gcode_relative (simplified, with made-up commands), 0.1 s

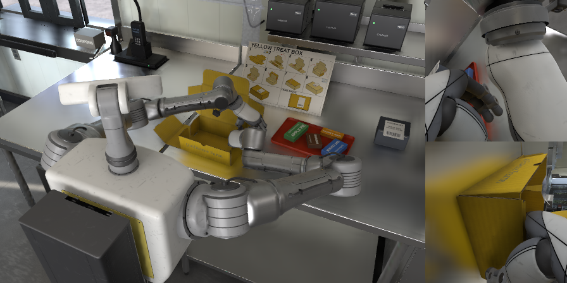R 682 -63 41, 74 -12 -66, 4 99 -14, 14, tips 19 49 132, 25 80 136, 7 79 135, -11 76 132. L 690 -75 91, 24 4 -97, -3 100 3, 45, tips 14 -22 134, 25 -83 135, 6 -83 135, -11 -84 131. Base. Camera -410 -446 973, 70 34 -62, 43 -90 -1

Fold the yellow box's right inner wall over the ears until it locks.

T1 G91 G1 X0.0 Y0.0 Z0.0 A0.0 B0.0 C0.0 S10.8
T2 G91 G1 X0.0 Y0.0 Z0.0 A0.0 B0.0 C0.0 S51.2
